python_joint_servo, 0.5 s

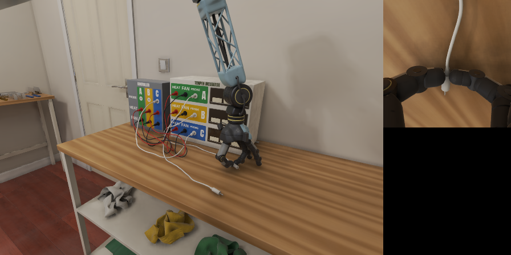R joints -5 79 -19 90 49 20 -15, 688 -132 837, -3 -6 -100, 85 -53 1, 4, tips 0 -15 156, 30 112 168, 0 12 158, -30 105 170. Torso joints 836. Camera 39 -326 1222, 81 49 -33, 53 -85 3
arm.servo_j([-0.079, 1.376, -0.332, 1.570, 0.852, 0.353, -0.262])
arm.gripper.move(0.004)
arm.move_thumb(0.000, -0.015, 0.156)
arm.move_index(0.030, 0.112, 0.168)
arm.move_middle(0.000, 0.012, 0.158)
arm.move_ring(-0.030, 0.105, 0.170)
torso.move(0.836)

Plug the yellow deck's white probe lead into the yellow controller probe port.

arm.servo_j([-0.095, 1.344, -0.349, 1.589, 0.837, 0.383, -0.244])
arm.gripper.move(0.000)
arm.move_thumb(0.000, 0.003, 0.145)
arm.move_index(0.030, 0.108, 0.171)
arm.move_middle(0.000, -0.018, 0.136)
arm.move_ring(-0.030, 0.096, 0.175)
